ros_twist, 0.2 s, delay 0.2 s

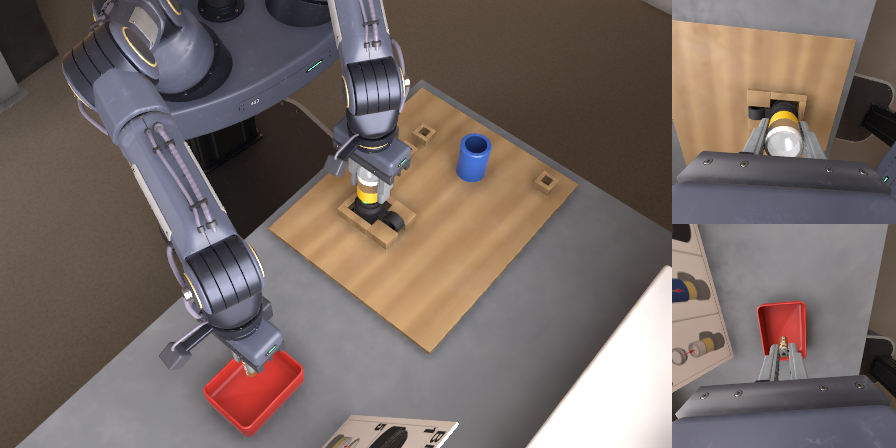R 617 -408 864, 0 0 -100, -99 -15 0, 13. L 499 -86 837, 0 0 -100, -99 -15 0, 42. Base. Camera 1027 -575 1844, -42 34 -84, 64 77 -2

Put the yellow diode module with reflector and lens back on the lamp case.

right_twist: {linear: {x: 0.000, y: 0.000, z: 0.000}, angular: {x: 0.00, y: 0.00, z: 0.00}}
right_gripper: {position: 0.008}
left_twist: {linear: {x: 0.001, y: -0.001, z: -0.024}, angular: {x: 0.00, y: 0.00, z: 0.00}}
left_gripper: {position: 0.034}
cmd_vel: {linear: {x: 0.000, y: 0.000}, angular: {z: 0.00}}
